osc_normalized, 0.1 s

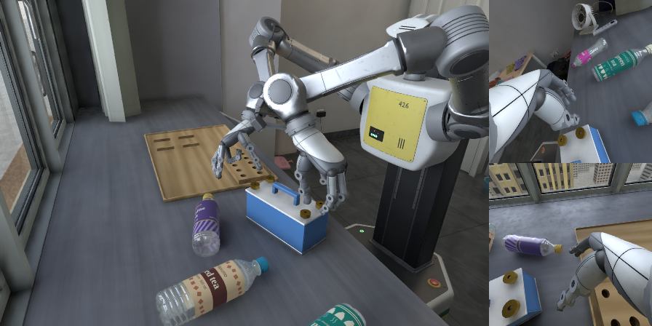R 685 -55 90, 11 57 -81, 84 -49 -23, 104, tips 9 -9 133, 26 110 136, 7 112 135, -11 44 71. L 674 270 157, 1 1 -100, 31 -95 0, 28, tips 15 -29 134, 26 -73 135, 7 -72 136, -11 -43 71. Base. Camera 1076 702 521, -43 -79 -43, -88 48 0

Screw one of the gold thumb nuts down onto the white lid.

[0.017, -0.040, -0.026, 0.046, -0.038, 0.096, -1.00, 0.000, 0.000, 0.000, 0.000, 0.000, 0.000, 0.000, 0.000, 0.000, 0.000, 0.000, 0.000, -0.016, -0.068, -0.032, -0.002, 0.006, 0.094, 0.47, 0.000, 0.000, 0.000, 0.000, 0.000, 0.000, 0.000, 0.000, 0.000, 0.000, 0.000, 0.000, 0.000, 0.000, 0.000]
